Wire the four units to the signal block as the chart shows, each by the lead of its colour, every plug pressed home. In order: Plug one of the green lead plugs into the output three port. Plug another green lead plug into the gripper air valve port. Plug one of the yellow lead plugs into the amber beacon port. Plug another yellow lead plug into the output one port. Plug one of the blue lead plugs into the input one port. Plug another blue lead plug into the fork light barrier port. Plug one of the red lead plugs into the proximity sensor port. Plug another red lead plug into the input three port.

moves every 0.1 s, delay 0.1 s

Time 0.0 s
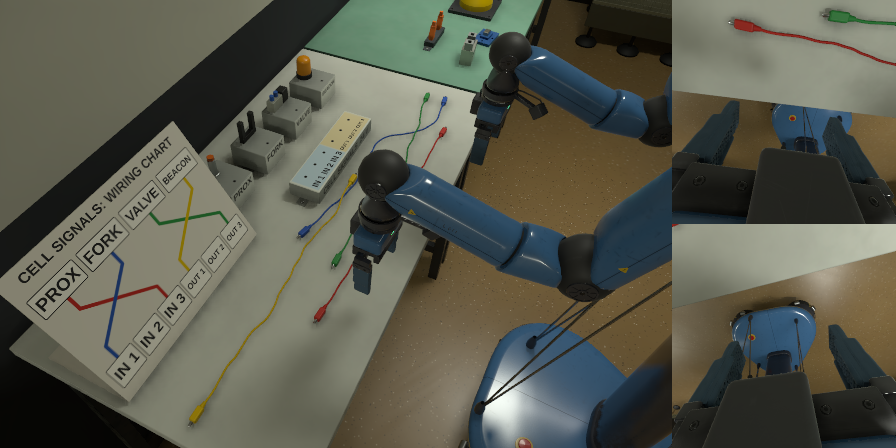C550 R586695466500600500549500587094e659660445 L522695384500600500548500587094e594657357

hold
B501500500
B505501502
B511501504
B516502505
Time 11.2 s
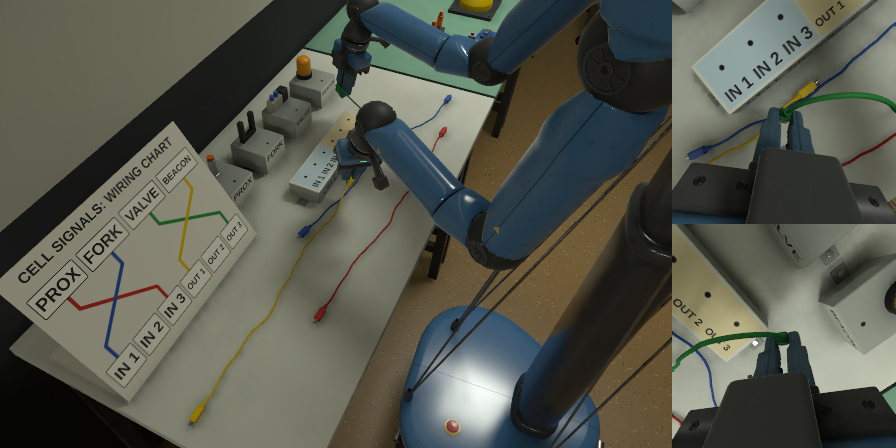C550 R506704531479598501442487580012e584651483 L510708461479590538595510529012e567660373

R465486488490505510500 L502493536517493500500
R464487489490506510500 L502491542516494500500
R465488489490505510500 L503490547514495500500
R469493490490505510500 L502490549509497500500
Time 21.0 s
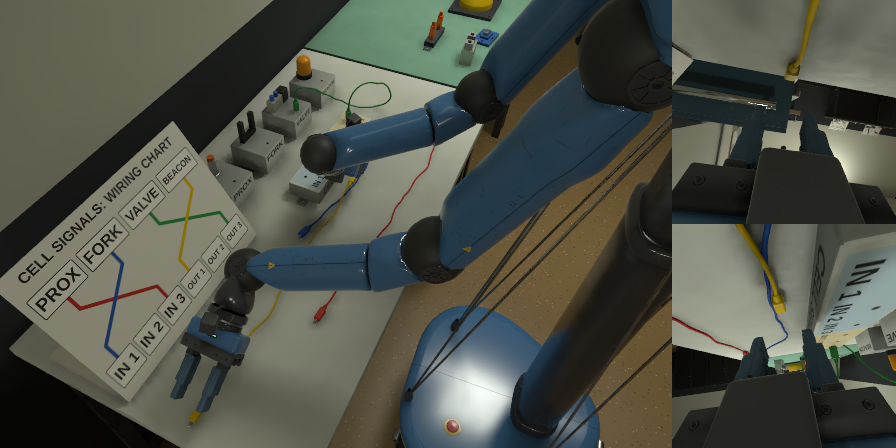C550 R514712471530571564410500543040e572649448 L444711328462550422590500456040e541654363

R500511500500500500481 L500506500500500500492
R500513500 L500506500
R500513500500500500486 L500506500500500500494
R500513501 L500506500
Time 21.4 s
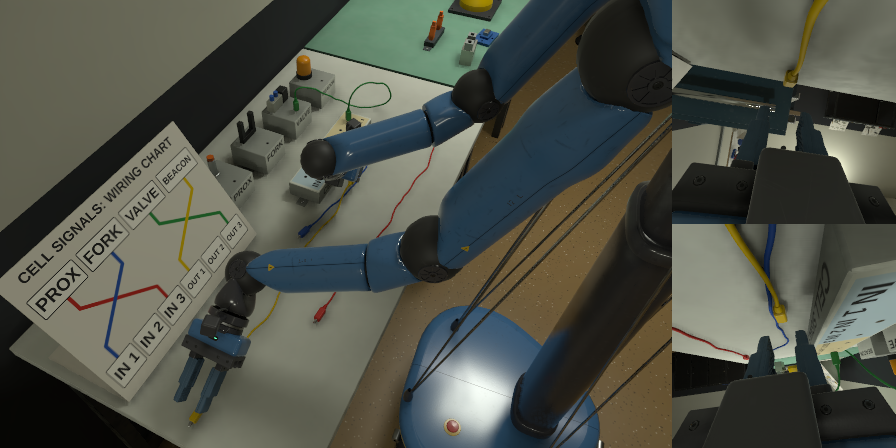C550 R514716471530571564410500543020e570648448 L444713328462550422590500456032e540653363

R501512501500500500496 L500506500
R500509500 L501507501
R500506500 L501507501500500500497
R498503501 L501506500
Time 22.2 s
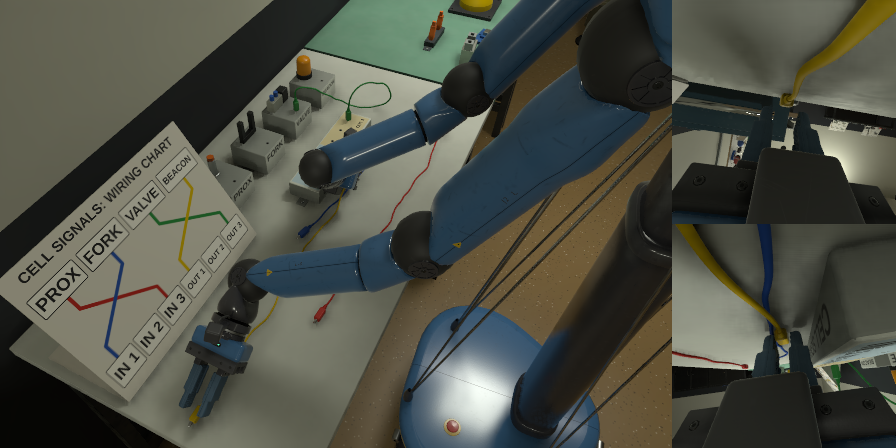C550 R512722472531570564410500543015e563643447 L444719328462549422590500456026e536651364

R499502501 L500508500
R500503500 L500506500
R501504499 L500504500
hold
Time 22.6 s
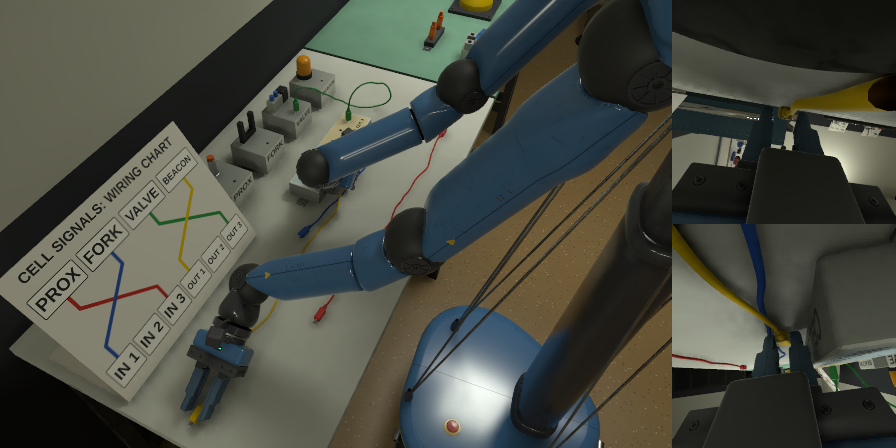C550 R511722472531570564410500543015e562642447 L444722328462549422590500456026e533650364

L500501501
R501503500499500500485 L500501501500499499474
hold
hold
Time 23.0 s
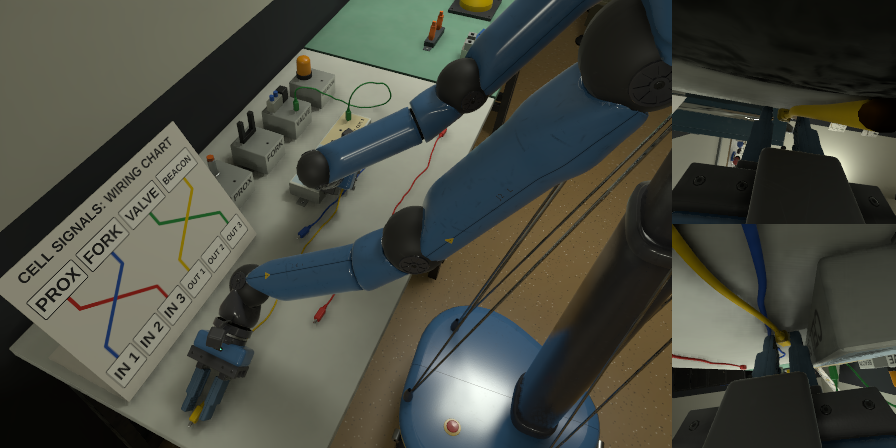C550 R511722472531570564410500543015e562642447 L444722328462549422590500457026e532650364

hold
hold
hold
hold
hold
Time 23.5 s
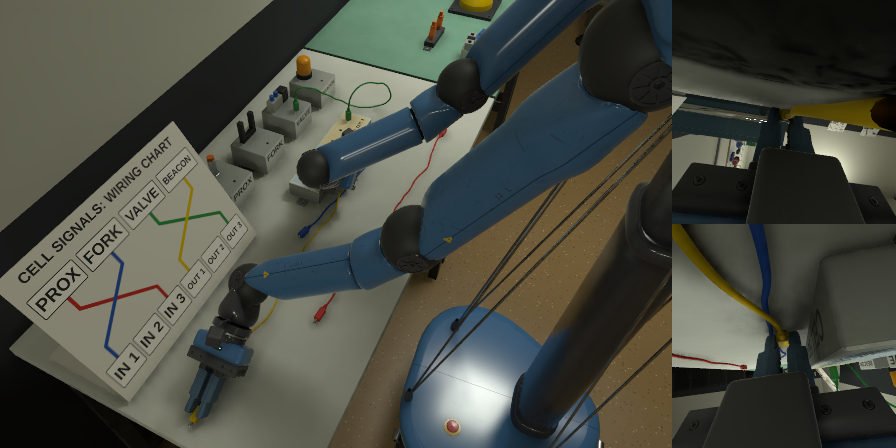C550 R512722472531570564410500543012e562642447 L444722328463550422590500457012e532649364

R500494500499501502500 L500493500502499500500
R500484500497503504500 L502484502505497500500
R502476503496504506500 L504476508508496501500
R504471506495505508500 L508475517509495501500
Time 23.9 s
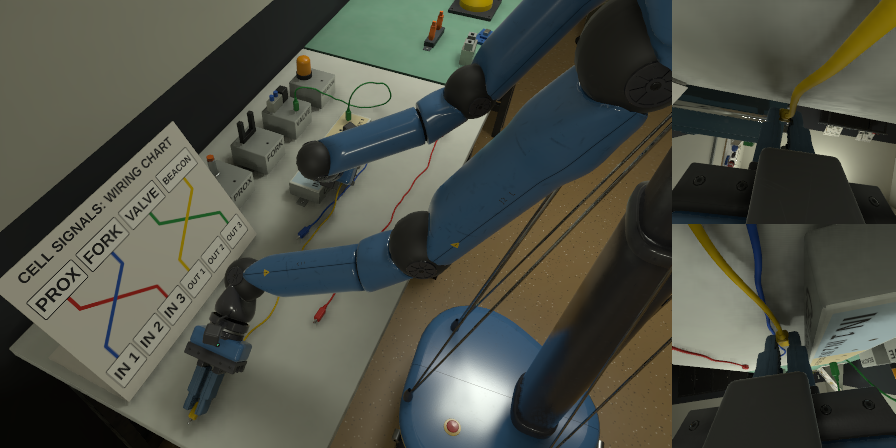C550 R511718472529574561411498546012e567646449 L444718329465554423591502460012e536652364

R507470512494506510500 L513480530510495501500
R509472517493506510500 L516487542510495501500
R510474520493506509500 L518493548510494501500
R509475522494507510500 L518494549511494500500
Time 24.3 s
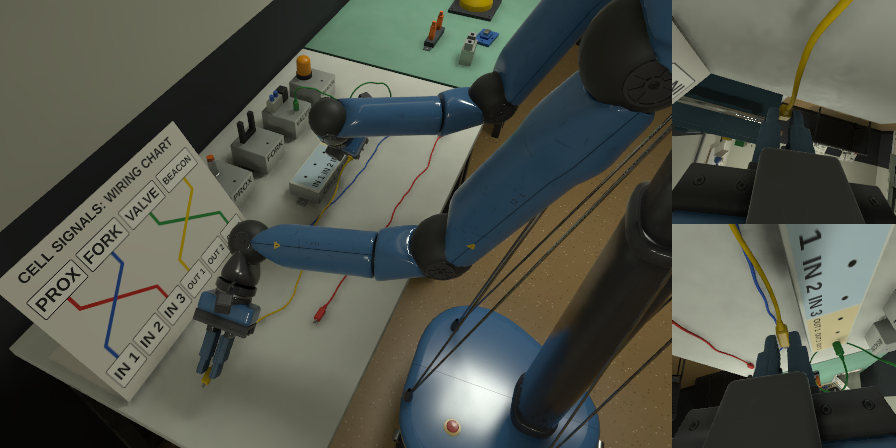C550 R514705478522583551416490553012e579653454 L450710344469565430594510467012e544655365

R507477522494507510500 L518494548511494500500
R506479522493506510500 L518494548511494501500
R503482523493506510500 L518494548511494501500
R501485524494507510500 L519493549511495501500
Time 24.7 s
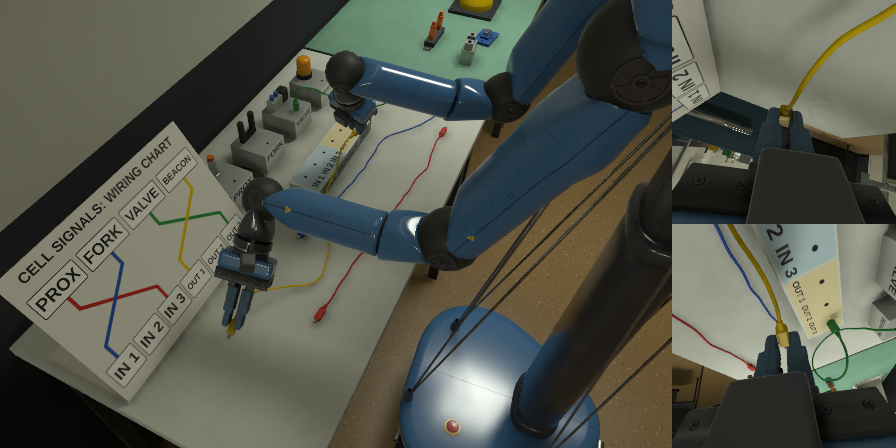C550 R517696487513591540424484563012e587657459 L458708365474575439596515477012e547656370

R498487524494507510500 L518493549511495500500
R497488524493506510500 L518494549511494500500
R496490525493506510500 L517493549511494501500
R494491525493506510500 L517492549511494501500
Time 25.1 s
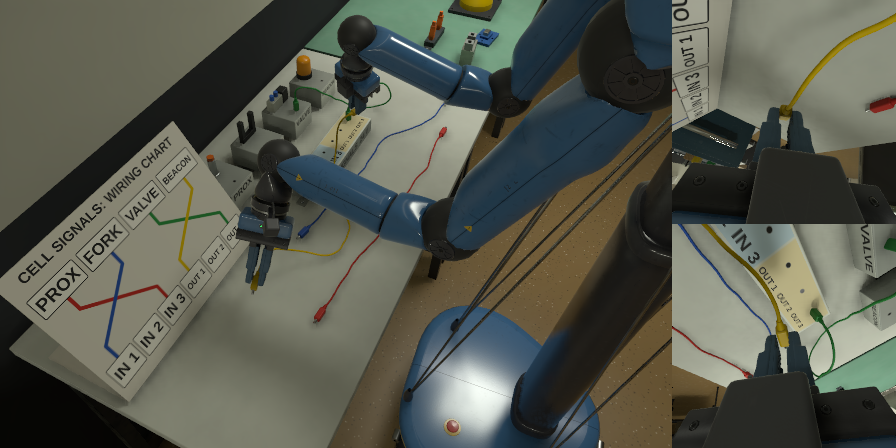C550 R516690498502596529433480572012e589657463 L467705387477584451597519488012e549656374

R493491525494506510500 L517492549512494501500
R493492525494506511500 L518493550512494500500
R492493525493506511500 L518492550512493500500
R492494526493506511500 L517491550512493501500
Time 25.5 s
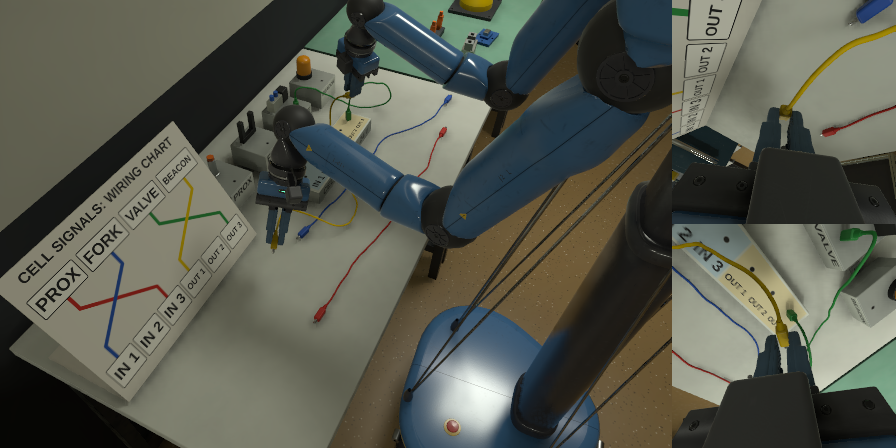C550 R512686511487597518445478581012e589656470 L476701411480592466598521502012e549654381

R491495526493506510500 L516492550512494501500
R491495526493506510500 L517492550512494501500
R490494526493507511500 L517491550513493501500
R490495525493507511500 L516490549513493501500
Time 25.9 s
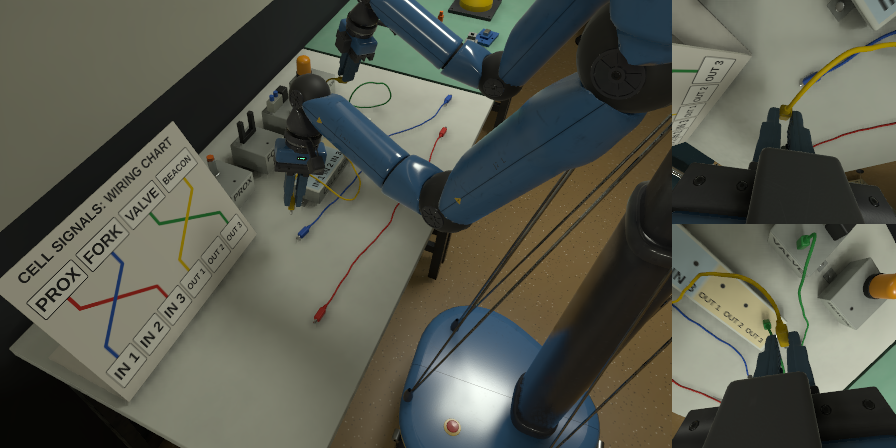C550 R509684521475596510455479587012e588655475 L482698430481596479597522513012e549653386

R490495525494506510500 L516489550514494501500
R490495526494506510500 L516490550514494501500
R490495527493506511500 L516490550514493501500
R490495527493506511500 L516489550515493500500
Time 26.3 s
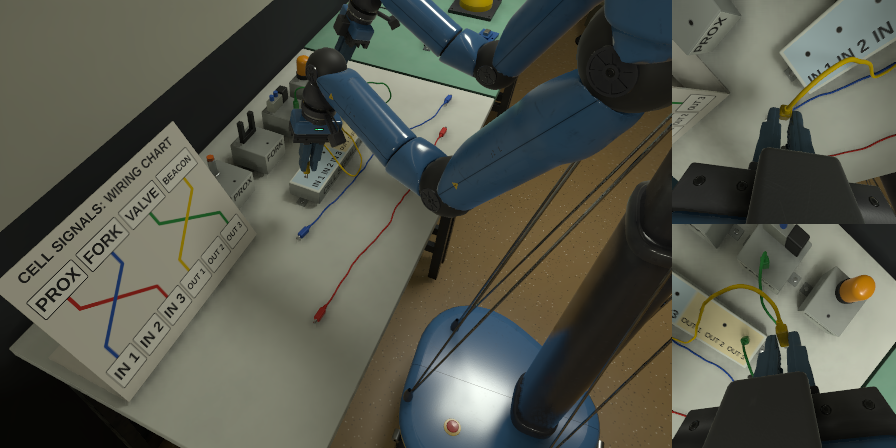C550 R504682532461592504467482593012e587653482 L489693452480598497594520527012e550650392

R490495527493506510500 L516488550515493501500
R490494526493507510500 L515488550515493501500
R490495526494507511500 L515488550515493501500
R490500526494506511500 L515490549515493501500
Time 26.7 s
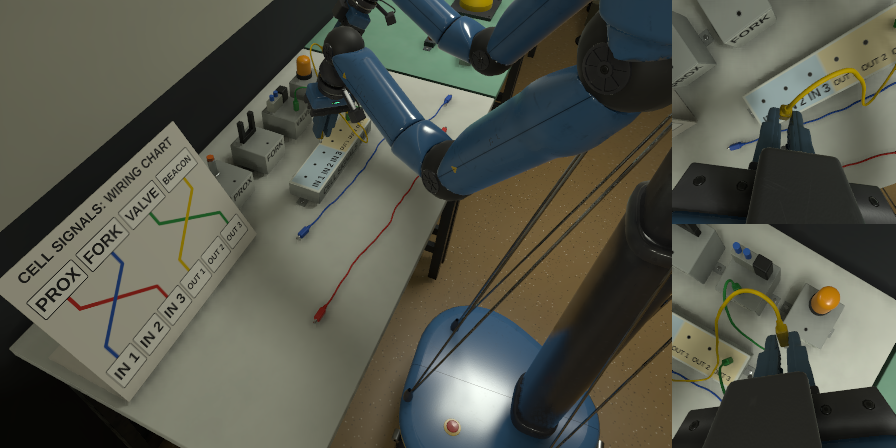C550 R499680546446584498480489597012e585649491 L497688477478596519590512542012e551647400

R491509523494506510500 L515501546515493501500
R493520518494506510500 L512513540515493501500
R496529511495505508500 L507527526512494501500
R498534504496504506500 L502536510509496501500
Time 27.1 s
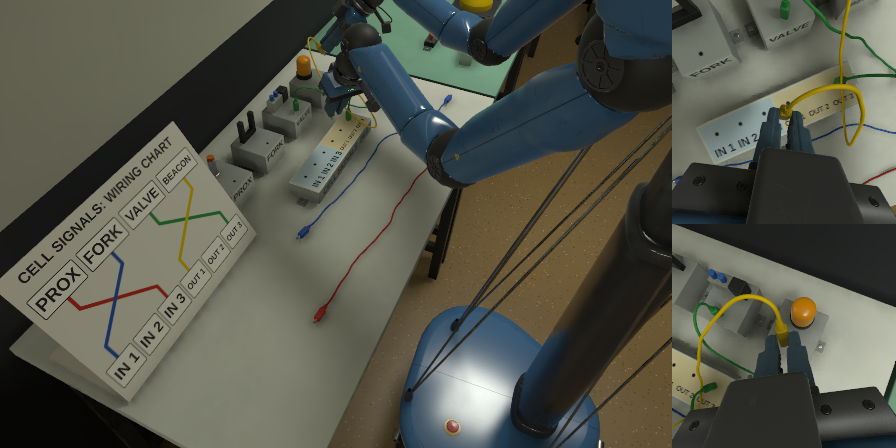C550 R496686554435576496489496599012e586647495 L502691494475591534585504552012e553646403

R499533500497503504500 L500535501506498501500
R500528498498502503500 L499528499505498501500
R500519498499501502500 L499521499
R501512499 L500513499502499500500
